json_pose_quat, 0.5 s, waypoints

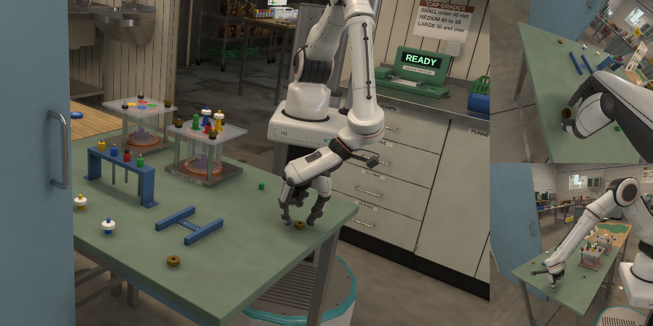R 616 58 28, -1 0 -100, 34 -94 0, 21, tips 21 37 176, 22 96 178, 9 62 106, -14 57 94, -31 56 84. Base. Camera 1745 91 611, -92 -16 -37, -21 97 11
{"arm": {"position": [0.616, 0.058, 0.028], "rotation": [0.000, -0.985, -0.175, 0.007], "gripper": 0.021, "thumb": [0.021, 0.037, 0.176], "index": [0.022, 0.096, 0.178], "middle": [0.009, 0.062, 0.106], "ring": [-0.014, 0.057, 0.094], "little": [-0.031, 0.056, 0.084]}, "base": [0.000, 0.000, 0.000]}

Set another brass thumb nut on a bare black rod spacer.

{"arm": {"position": [0.616, 0.058, 0.022], "middle": [0.009, 0.062, 0.105], "ring": [-0.014, 0.056, 0.093], "little": [-0.030, 0.056, 0.083]}}
